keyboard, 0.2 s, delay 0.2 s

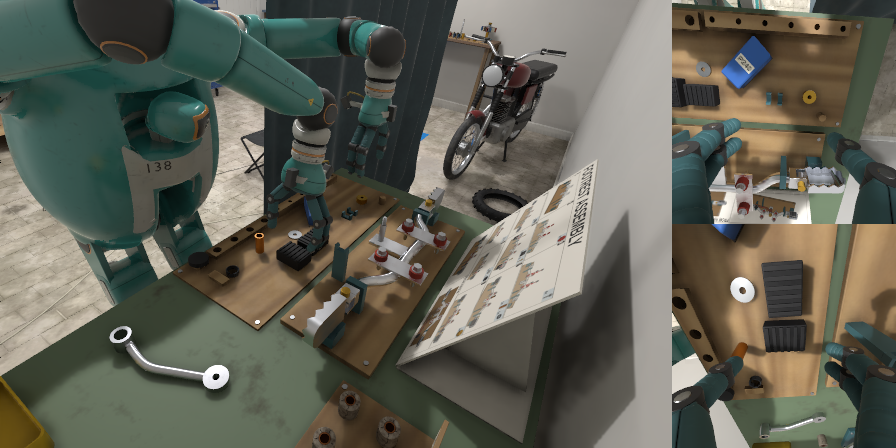R -44 428 572, -12 97 -19, 83 -1 -56, 90, tips 0 -54 146, 12 53 147, -12 53 147. L 107 352 759, 0 100 -1, 54 1 84, 94, tips 0 56 145, 12 -55 147, -12 -55 147. Base. Camera 1346, 5 57 82, 100 -9 0

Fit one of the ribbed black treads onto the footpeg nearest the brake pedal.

R> d1 f17 x31 thumb 0 2 0 index 0 -9 0 middle 0 -9 0
